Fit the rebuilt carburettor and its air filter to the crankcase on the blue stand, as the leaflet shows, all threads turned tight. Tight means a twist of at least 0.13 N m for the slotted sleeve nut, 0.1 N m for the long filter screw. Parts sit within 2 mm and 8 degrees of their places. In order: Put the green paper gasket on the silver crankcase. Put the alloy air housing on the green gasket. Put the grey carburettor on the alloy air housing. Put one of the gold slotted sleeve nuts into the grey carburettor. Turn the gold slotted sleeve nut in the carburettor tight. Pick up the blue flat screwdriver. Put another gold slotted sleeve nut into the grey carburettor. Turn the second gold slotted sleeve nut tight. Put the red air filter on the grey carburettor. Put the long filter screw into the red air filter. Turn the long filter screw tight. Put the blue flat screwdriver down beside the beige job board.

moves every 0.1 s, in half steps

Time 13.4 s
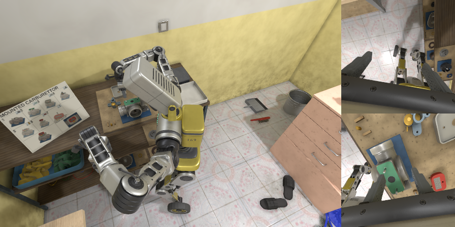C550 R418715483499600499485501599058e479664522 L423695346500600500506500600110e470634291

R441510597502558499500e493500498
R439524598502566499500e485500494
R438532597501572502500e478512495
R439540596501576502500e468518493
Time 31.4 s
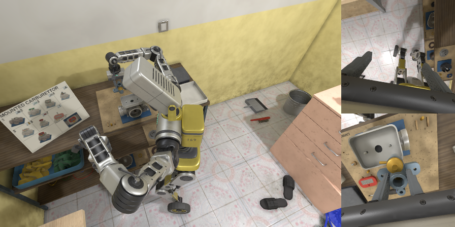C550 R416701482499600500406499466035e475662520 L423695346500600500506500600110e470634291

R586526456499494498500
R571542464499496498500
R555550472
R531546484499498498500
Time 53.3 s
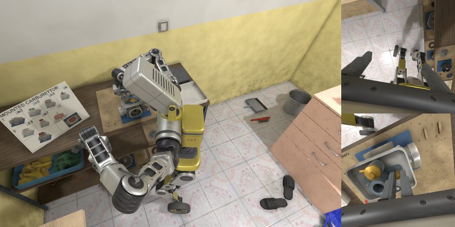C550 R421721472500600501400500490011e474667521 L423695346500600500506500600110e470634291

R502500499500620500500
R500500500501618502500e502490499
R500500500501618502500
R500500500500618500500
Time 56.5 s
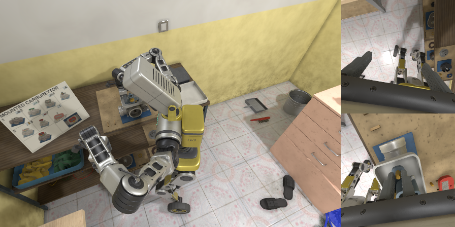C550 R421721472500600500474500596016e474666520 L423695346500600500506500600110e470634291

R500500500500382500500
R499500498500380500500
R500502500502380499500
R500500500502382499500e498504501
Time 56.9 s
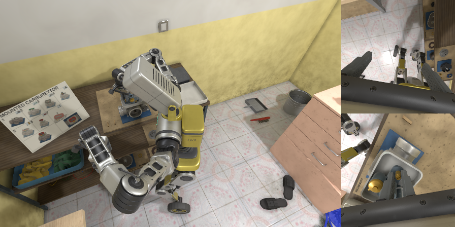C550 R421721472500600501404500529016e474667521 L423695346500600500506500600110e470634291

R500500500500382500500
R500500500499382498500
R501500502499382498500e499502498
R500500500500380500500
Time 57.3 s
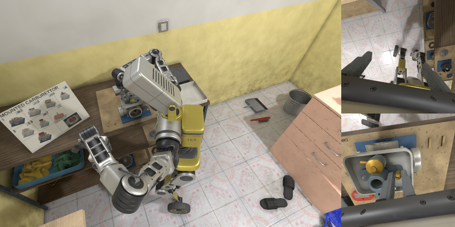C550 R421721472500600500417500444016e474667521 L423695346500600500506500600110e470634291

R500500500500380500500
R500500500502382499500e497502500
R498500501500382500500
R500500500500382500500
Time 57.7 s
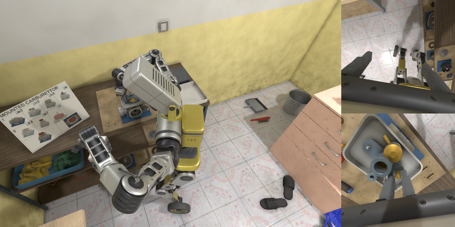C550 R421721472500600500492500400016e474668521 L423695346500600500506500600110e470634291

R500500500502382499500e501500502
R500500500502388499500
R500500500500430500500
R500500500500476500500
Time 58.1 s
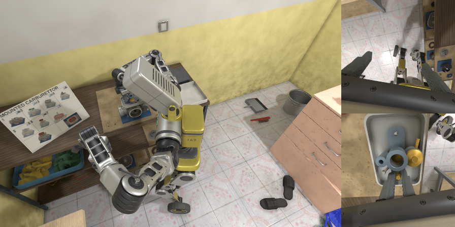C550 R421721472500600500553501415016e474669521 L423695346500600500506500600110e470634291

R500500500500496500500
hold
hold
R500500500500550500484
R500500500500600500500
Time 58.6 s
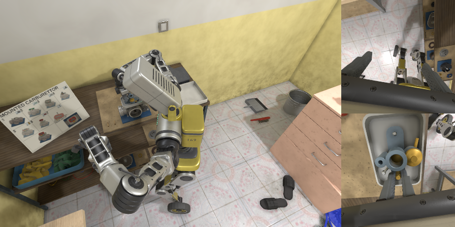C550 R421721472500600501550501413015e474669521 L423695346500600500506500600110e470634291

R500500500500618500500e497494497
R500500500500618500500
R500500500500618500500e502490499
R500500500500620500500
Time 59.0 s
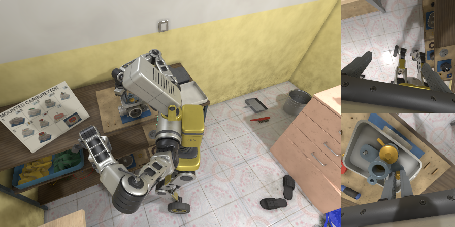C550 R421721472500600500465500406011e474668521 L423695346500600500506500600110e470634291

R500500500500620500500
R500500500500618500500
R500500500500618500500e502494499
R500500500500620500500
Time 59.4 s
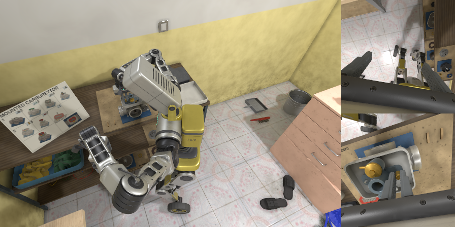C550 R421721471501600500405501468011e474667521 L423695346500600500506500600110e470634291

R500500500500620500500
R500500500500618500500e502492499
R500500500500618500500
R500500500500618500500
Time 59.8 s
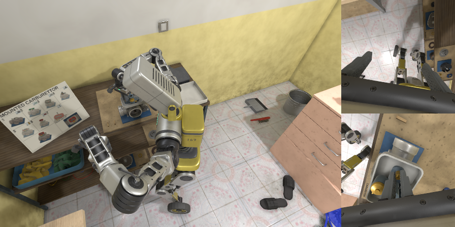C550 R421721471500600499422501563011e474666521 L423695346500600500506500600110e470634291

R500498500500618500500e500494497
R500498500500620500500
R500498500500620500500
R500498500500618500500e502490499
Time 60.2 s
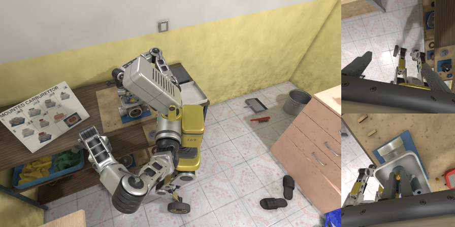C550 R421721472500600499501501600011e475665521 L423695346500600500506500600110e470634291

R500498500500618500500
R500498500500620500500
R500498500500620500500e500492497
R500498500500618500500
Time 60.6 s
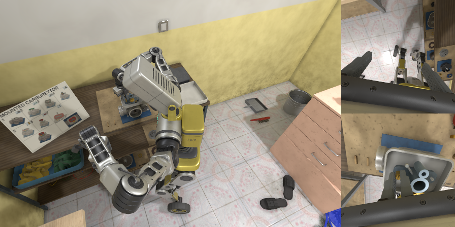C550 R421721472499600500579501562011e475663520 L423695346500600500506500600110e470634291

R500498500500618500500
R500498500500618500500e500490497
R500498500500618500500
R500498500500612500500
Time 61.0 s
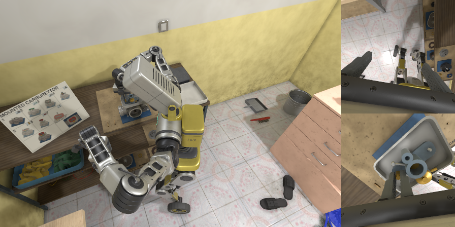C550 R421721472500600501598501478011e475662520 L423695346500600500506500600110e470634291

R500498500500570500500e502492499
R500498500500524500500
R500498500500504500500
hold
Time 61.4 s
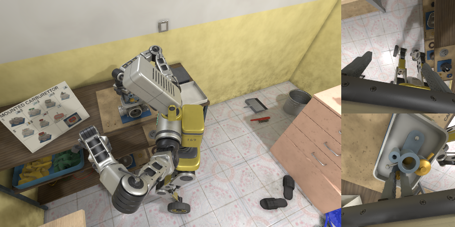C550 R421721472500600501586500449011e475661519 L423695346500600500506500600110e470634291

R500498500500492500510
R500498500500450500505
R500500500500406500500
R500502500499386498500e498508501
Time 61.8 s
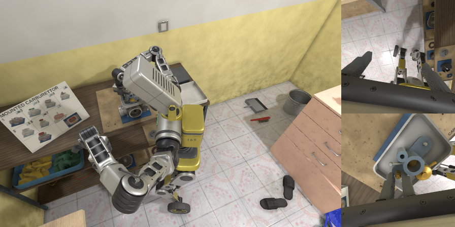C550 R421721472499600500599501483016e475662520 L423695346500600500506500600110e470634291

R500500500499382498500
R500500500500380500500
R500500500500380500500e500500500
R500500500500382500500
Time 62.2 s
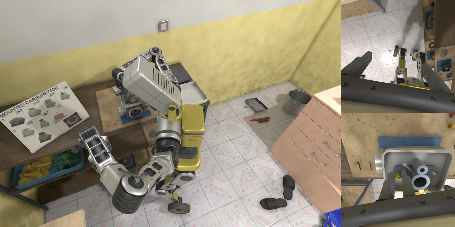C550 R421721472500600500575500566016e475663520 L423695346500600500506500600110e470634291

R500498500500382500500
R500500500500382500500
R500500500500382500500e497504500
R500500500500380500500
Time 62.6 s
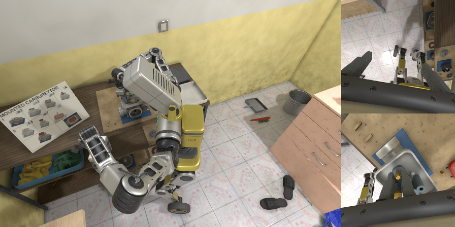C550 R421721472501600500496500600016e474665520 L423695346500600500506500600110e470634291

R500500500498380501500
R500502500498382501500e501504502
R500500500500382500500
R500500500500380500500
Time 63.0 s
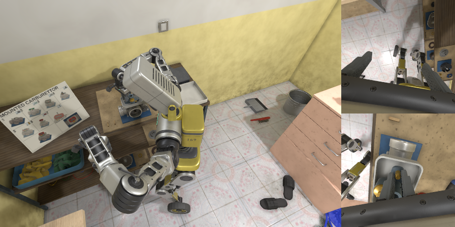C550 R421721472500600500419500559016e474666520 L423695346500600500506500600110e470634291

R500500500500382500500
R500500500500382500500e500502500
R500500500500380500500
R500498500500380500500
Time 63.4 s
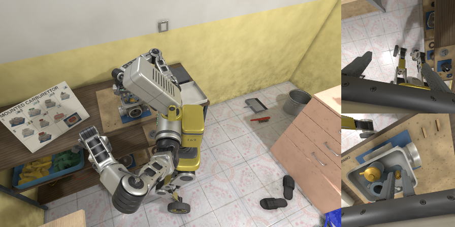C550 R421721471500600500403500474016e474667521 L423695346500600500506500600110e470634291

R500500500500382500500e501500502
R500502500500382500500
R500500500500382500500
R500500500500382500500
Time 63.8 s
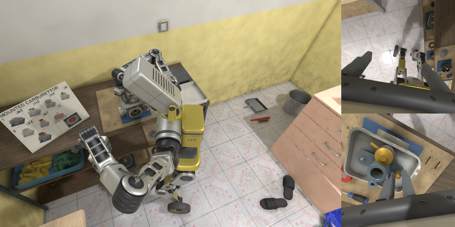C550 R421721472500600500459500409016e474668521 L423695346500600500506500600110e470634291

R500500500500382500500
R500500500500380500500e500500500
R500500500500388500500
R500500500500430500500
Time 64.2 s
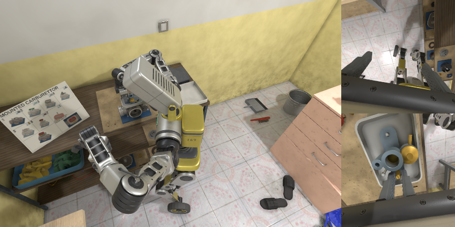C550 R421721472500600500544500410016e474669521 L423695346500600500506500600110e470634291

hold
hold
hold
R500500500500550500484
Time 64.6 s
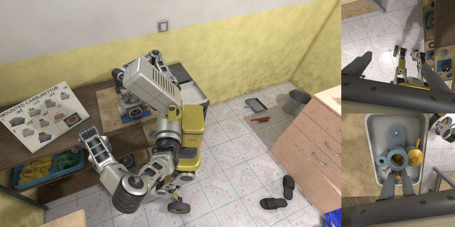C550 R421721472500600500553500415016e474669521 L423695346500600500506500600110e470634291

R500500500500598500500
R500500500500618500500e502492499
R500500500500618500500
R500500500500618500500
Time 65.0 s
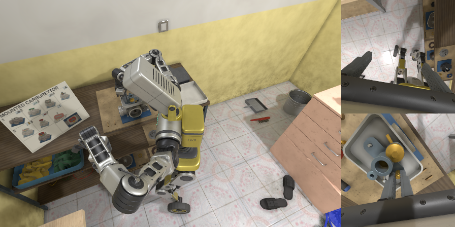C550 R421721472500600500476500403011e474668521 L423695346500600500506500600110e470634291

R500500500500620500500e502492499
R500500500500620500500
R500500500500618500500
R500500500500618500500
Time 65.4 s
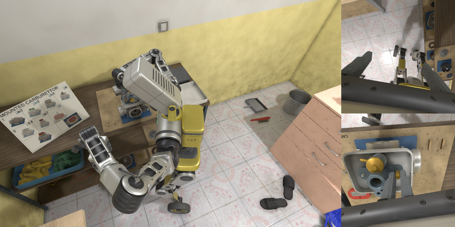C550 R421721472500600500414500448011e474667521 L423695346500600500506500600110e470634291

R500500500500620500500e502492499
R502500499500620500500
R502500499500618500500
R502500499500618500500e502490499
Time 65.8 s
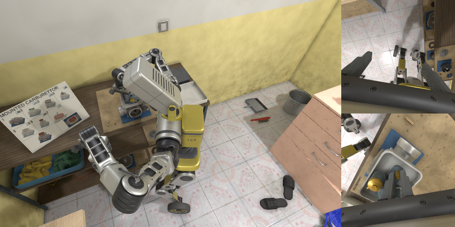C550 R421721472500600500410500545011e474666521 L423695346500600500506500600110e470634291

R500498500500618500500
R500498500500618500500
R500498500500620500500
R500498500500620500500e500492497
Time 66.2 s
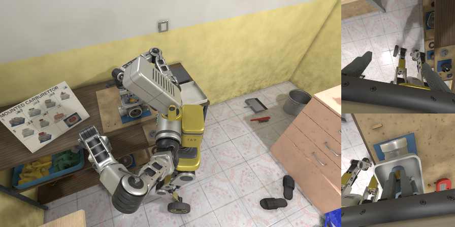C550 R421721472500600500479500598011e474665520 L423695346500600500506500600110e470634291

R500498500500618500500
R500498500500618500500
R500498500500620500500e500490497
R500498500500620500500
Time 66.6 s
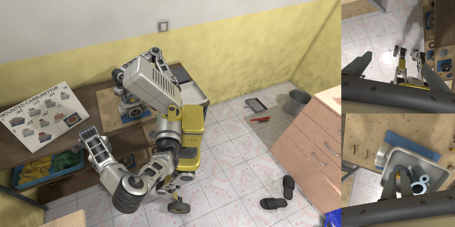C550 R421721472500600500563500578011e475664520 L423695346500600500506500600110e470634291

R500498500500618500500
R500498500500618500500
R500498500500618500500e502486496
R500498500500620500500
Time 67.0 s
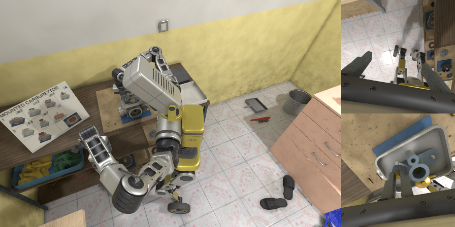C550 R421721472500600500599500511011e475662520 L423695346500600500506500600110e470634291

R500498500500612500500
R500498500500570500500
hold
hold
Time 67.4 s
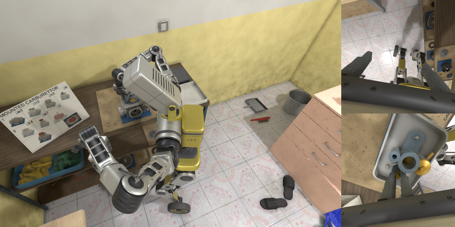C550 R421721472500600500586500449011e475661519 L423695346500600500506500600110e470634291

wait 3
R500496500
hold
hold
R500496500500452500510
R500496500500402500505
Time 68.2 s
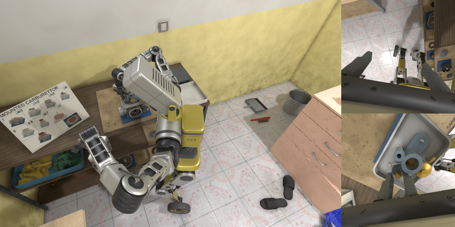C550 R421721471500600500593500462022e475662520 L423695346500600500506500600110e470634291

R502498499500382500500e500500500
R500500500500380500500
R500502500500382500500
R501502502500382500500
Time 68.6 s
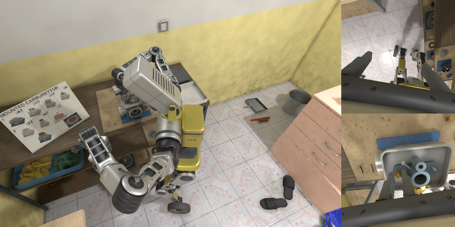C550 R421720471500600500588500548016e475663520 L423695346500600500506500600110e470634291

R501500502500380500500
R500500500501380502500e500502500
R500500500501382502500
R500500500500382500500
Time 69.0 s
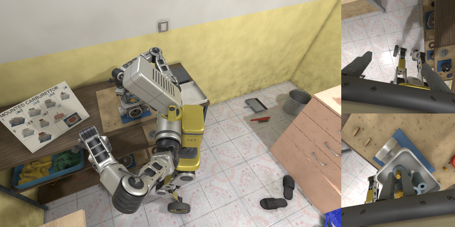C550 R421720471500600500507500600016e475664520 L423695346500600500506500600110e470634291

R500500500500382500500
R500500500500382500500e501500502
R500500500500380500500
R500500500500380500500
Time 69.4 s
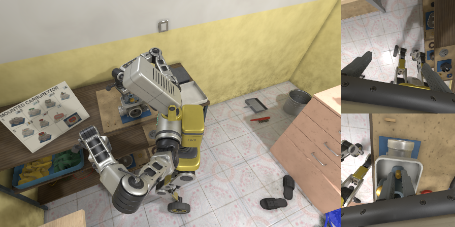C550 R421720471500600500426500568016e474665520 L423695346500600500506500600110e470634291

R500500500500382500500
R500500500500382500500e500502500
R500500500500382500500
R500500500500382500500
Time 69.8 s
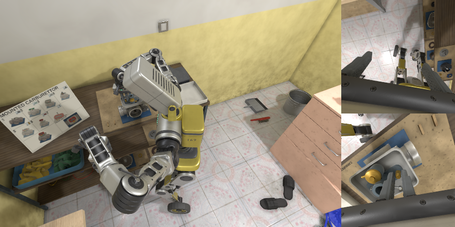C550 R421720471500600500401500485016e474667521 L423695346500600500506500600110e470634291

R500500500500380500500
R500500500500380500500e496502498
R500500500500382500500
R500500500500382500500
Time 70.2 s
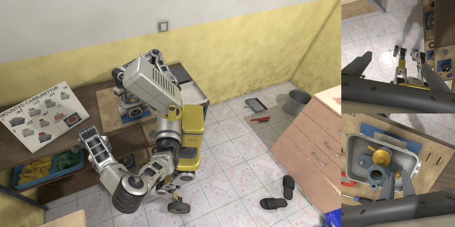C550 R421720471500600500449500414016e474668521 L423695346500600500506500600110e470634291

R500500500500382500500e499500498
R500500500500380500500
R500498500500380500500
R500500500500390500500
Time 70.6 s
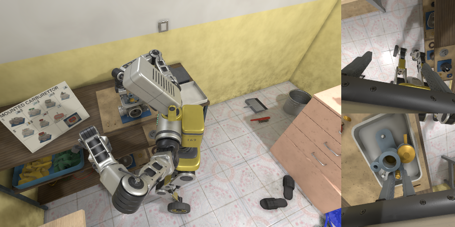C550 R421720471500600500535500406016e474669521 L423695346500600500506500600110e470634291

R500500500500432500500
R500500500500476500500
hold
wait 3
R500502500
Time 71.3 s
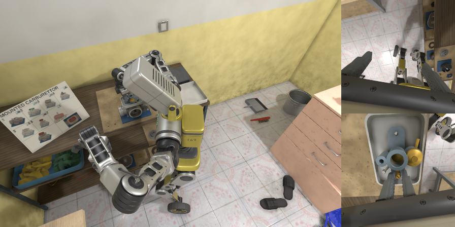C550 R421720472500600500553500415016e474670521 L423695346500600500506500600110e470634291

hold
hold
hold
R500500500500548500484e502490499
R500500500500598500500
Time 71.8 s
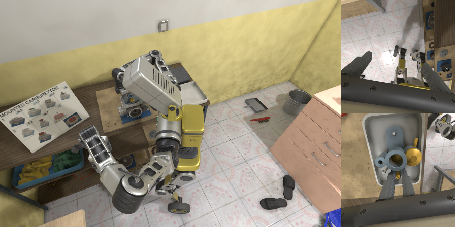C550 R421721472500600500541500409012e474669521 L423695346500600500506500600110e470634291

R499500498501616502500
R499500498500618500500
R499500498500620500500e502490499
R499500498500620500500
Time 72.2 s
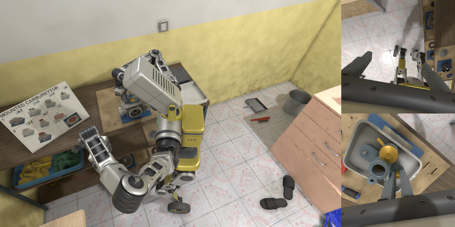C550 R421721472500600500465500406011e474668521 L423695346500600500506500600110e470634291

R499500498500618500500
R499500498501618502500
R500500500501620502500e502492499
R500500500498620501500
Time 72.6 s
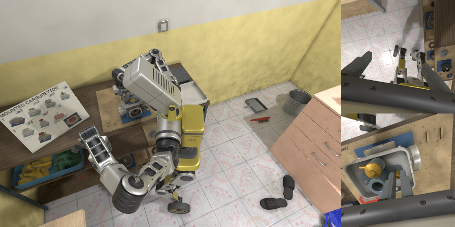C550 R421721472500600501405500468011e474667521 L423695346500600500506500600110e470634291

R500500500498618501500
R500500500498618501500
R500500500500620500500e502490499
R500500500501620502500
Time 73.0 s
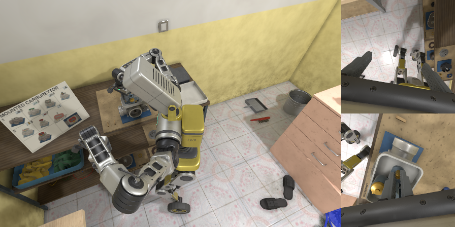C550 R421721472500600500423500563011e474666520 L423695346500600500506500600110e470634291

R500498500501618502500
R500498500500618500500
R500498500500618500500e500490497
R500498500500618500500
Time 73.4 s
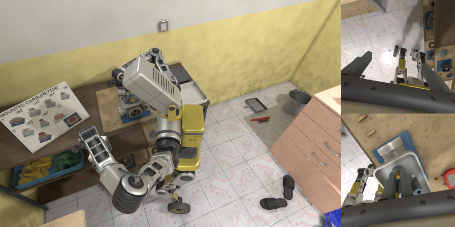C550 R421721472500600501489499599011e474665520 L423695346500600500506500600110e470634291

R500498500500620500500
R500498500500620500500e502492499
R500498500500618500500
R500498500501618502500
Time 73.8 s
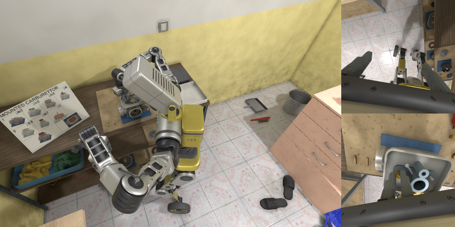C550 R421721472501600500578499562011e474663520 L423695346500600500506500600110e470634291

R500498500501620502500e502494499
R500498500500620500500
R500498500498618501500e503490497
R500498500498610501500
